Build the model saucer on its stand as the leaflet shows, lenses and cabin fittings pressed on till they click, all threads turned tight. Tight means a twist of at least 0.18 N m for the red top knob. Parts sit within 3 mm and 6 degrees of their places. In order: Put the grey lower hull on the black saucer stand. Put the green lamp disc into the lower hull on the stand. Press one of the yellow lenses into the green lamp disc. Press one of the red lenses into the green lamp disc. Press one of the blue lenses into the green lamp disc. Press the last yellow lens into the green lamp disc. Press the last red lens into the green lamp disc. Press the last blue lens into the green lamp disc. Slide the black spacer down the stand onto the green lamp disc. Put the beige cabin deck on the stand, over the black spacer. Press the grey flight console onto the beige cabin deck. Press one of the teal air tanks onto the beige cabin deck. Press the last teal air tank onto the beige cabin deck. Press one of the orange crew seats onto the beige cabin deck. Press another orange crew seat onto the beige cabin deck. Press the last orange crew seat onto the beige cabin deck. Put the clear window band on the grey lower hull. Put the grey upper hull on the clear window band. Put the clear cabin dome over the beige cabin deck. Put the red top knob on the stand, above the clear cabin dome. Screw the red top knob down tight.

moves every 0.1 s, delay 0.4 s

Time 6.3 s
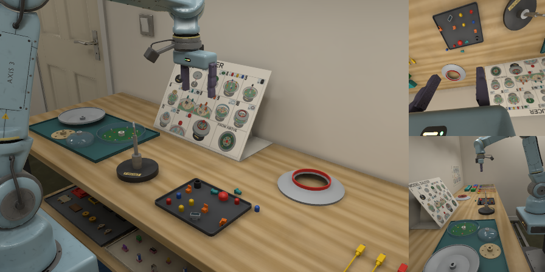C525 R493572464500600500426500568072e422509424

hold
B500503500
B500512500
B500525500
B500537500
B500547500
B500555500
B499560500
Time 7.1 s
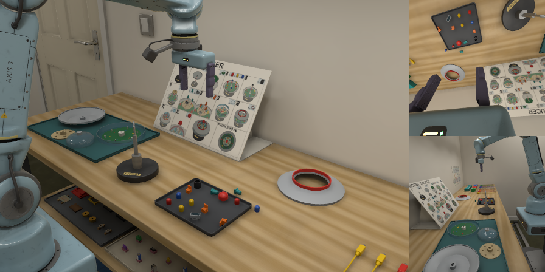C525 R491572466500600500426500568072e420509426

B499562500
B500562500
B500559500
B500554500
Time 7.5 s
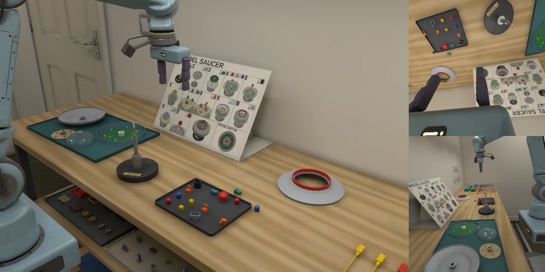C525 R475572480500600500426500568072e406509439

B500547500
B500537500
B500526500
B500514500
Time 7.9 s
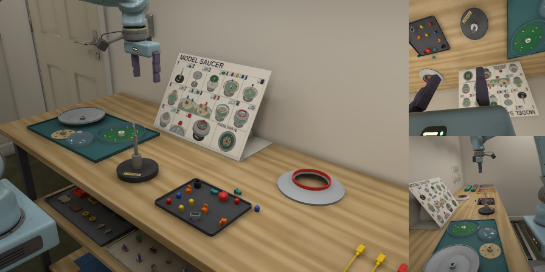C525 R458572496500600500426500568072e387509457

hold
hold
hold
hold
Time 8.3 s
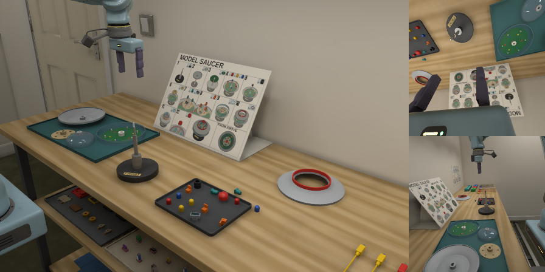C525 R445572509500600500426500568072e374509468

hold
R497502505
R492504511499500501460
R485509520497499502500
R480513528496499503500
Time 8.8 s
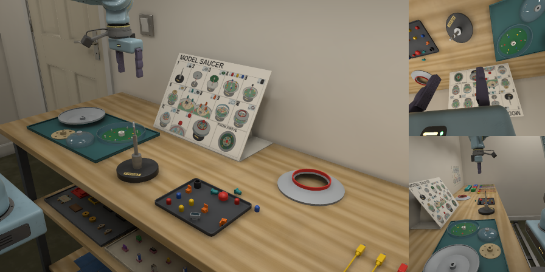C525 R445572508500600500426500568072e374509469

R476518535496499504500
R474522537496499504500
R473523538496499504500
R473523538496499504500
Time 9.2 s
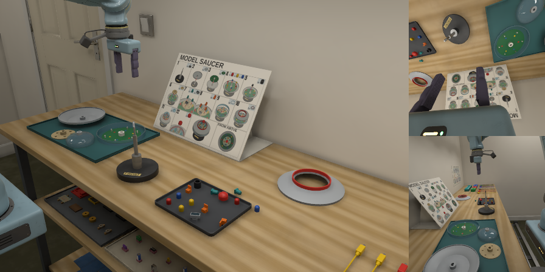C525 R442573512499600499426500568063e374510471

R473524538495499504500
R474524537495499504500
R474524537496499504500
R473525537496499504500
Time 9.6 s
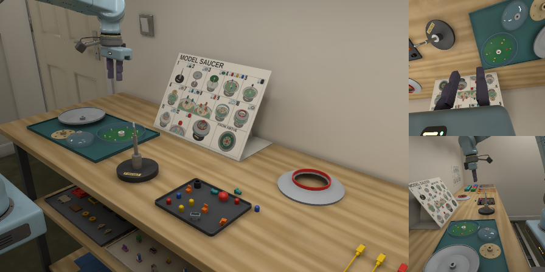C525 R430582529493599492425500566032e375512479

R473525537496499504500
R474525537496499504500
R474525538496499504500
R474525537496499504500
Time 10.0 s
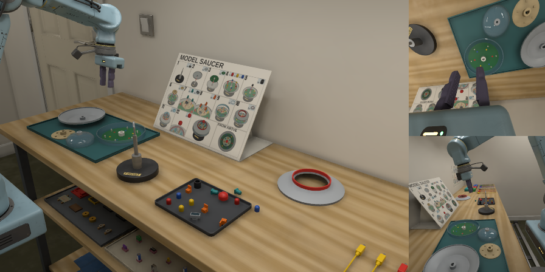C525 R418593545487598484424500565032e376517492

R474526537495499504500
R474526536495499504500
R474526536496499504500
R474526536496499504500e495534534
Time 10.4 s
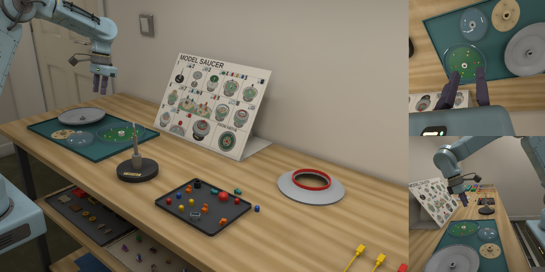C525 R407604561482596478423500564032e377525506

R475527536496500504500e494538534
R475527536496499504500
R477526532496499503500
R480525528496499503500
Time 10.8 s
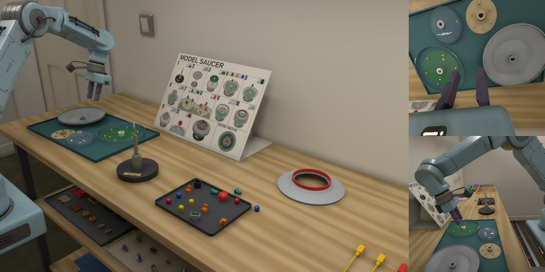C525 R395615577476593470422500563032e377538522

R485519520497500503500
R490513513
R494507508500500501500
R497505505
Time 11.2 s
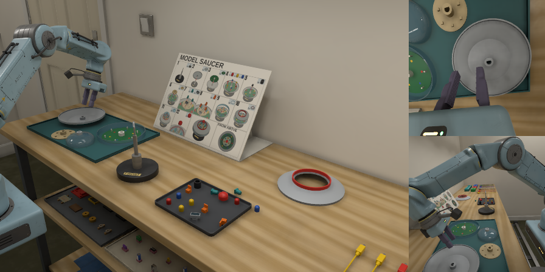C525 R385626592472589464421500562032e375556536

hold
R500500500500500500500
hold
hold
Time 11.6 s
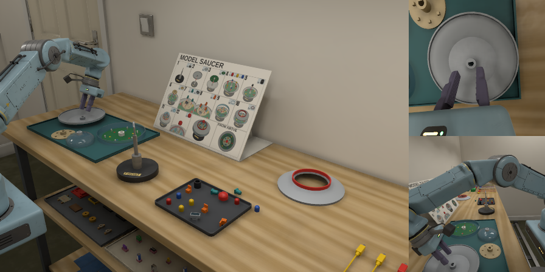C525 R379633598470587461421500562032e374567542

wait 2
R499505497
R498510493
R496514491500501501500
R496514492
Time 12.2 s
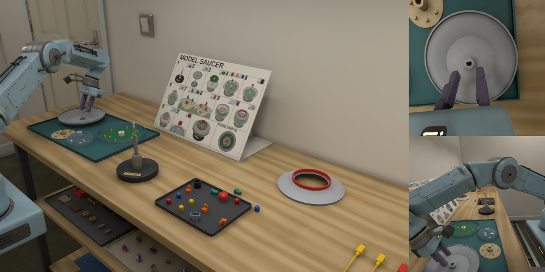C525 R379633599470587461421500561032e374568542

R498511494
R499506496
R500502498
hold
